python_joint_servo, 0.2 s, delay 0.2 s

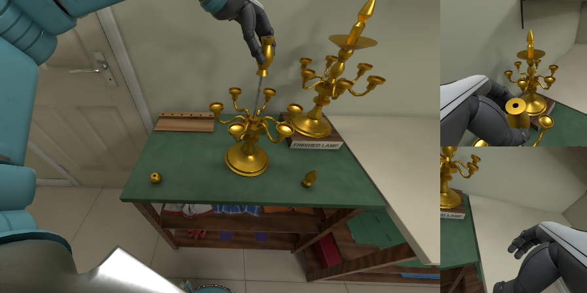R joints 126 76 -83 127 80 -95 75, 455 -332 294, 5 12 -99, 91 -41 0, 52, tips 15 13 124, 24 80 125, 6 80 125. L joints 130 45 -96 93 105 -55 57, 581 117 368, -4 -56 -83, -99 10 -2, 29, tips 15 -24 124, 24 -68 125, 6 -69 125. Torso joints 234. Base. Camera 172 34 488, 63 30 -72, 43 -90 0
right.servo_j([2.200, 1.322, -1.450, 2.221, 1.391, -1.657, 1.311])
right.gripper.move(0.052)
right.move_thumb(0.015, 0.013, 0.124)
right.move_index(0.024, 0.080, 0.125)
right.move_middle(0.006, 0.080, 0.125)
left.servo_j([2.277, 0.791, -1.675, 1.630, 1.825, -0.956, 0.992])
left.gripper.move(0.029)
left.move_thumb(0.015, -0.024, 0.124)
left.move_index(0.024, -0.068, 0.125)
left.move_middle(0.006, -0.069, 0.125)
torso.move(0.234)
base.move(0.000, 0.000, 0.000)

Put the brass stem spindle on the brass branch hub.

right.servo_j([2.200, 1.324, -1.450, 2.222, 1.391, -1.657, 1.312])
right.move_index(0.024, 0.081, 0.125)
left.servo_j([2.166, 0.854, -1.792, 1.784, 1.653, -0.756, 1.086])
left.gripper.move(0.014)
left.move_thumb(0.018, -0.050, 0.116)
left.move_index(0.022, -0.056, 0.122)
left.move_middle(0.005, -0.058, 0.120)
